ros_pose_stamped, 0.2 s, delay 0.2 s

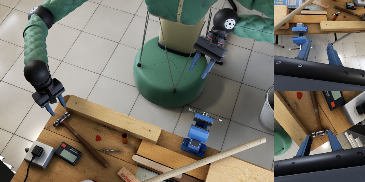R 917 -212 129, 10 23 -97, 93 -37 1, 45. L 632 256 265, 64 -18 -75, -27 -96 0, 44. Camera 1375 327 1300, -48 -21 -85, -39 92 -1
right_pose: {position: {x: 0.9173, y: -0.2125, z: 0.1289}, orientation: {x: -0.822, y: -0.556, z: -0.105, w: 0.067}}
right_gripper: {position: 0.0451}
left_pose: {position: {x: 0.6324, y: 0.2561, z: 0.2650}, orientation: {x: 0.926, y: -0.127, z: 0.352, w: 0.048}}
left_gripper: {position: 0.0437}

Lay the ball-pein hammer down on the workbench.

finished: true
